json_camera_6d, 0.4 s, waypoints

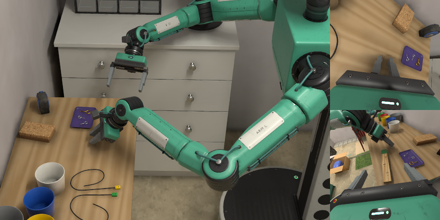R -147 -88 2010, -22 91 -36, -97 -16 17, 110. L -245 93 1888, -63 47 61, -11 -84 54, 20. Camera 2154, 2 -77 -64
{"right": {"position": [-0.147, -0.088, 2.010], "rotation": [-0.090, -0.388, -0.917, -0.972, -0.165, 0.165], "gripper": 0.110}, "left": {"position": [-0.245, 0.093, 1.888], "rotation": [-0.767, -0.275, -0.580, -0.105, -0.838, 0.536], "gripper": 0.020}}

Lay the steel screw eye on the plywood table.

{"right": {"position": [-0.147, -0.089, 2.010], "rotation": [-0.090, -0.388, -0.917, -0.972, -0.165, 0.165], "gripper": 0.110}, "left": {"position": [-0.224, 0.037, 1.835], "rotation": [-0.768, -0.274, -0.579, -0.105, -0.838, 0.535], "gripper": 0.076}}
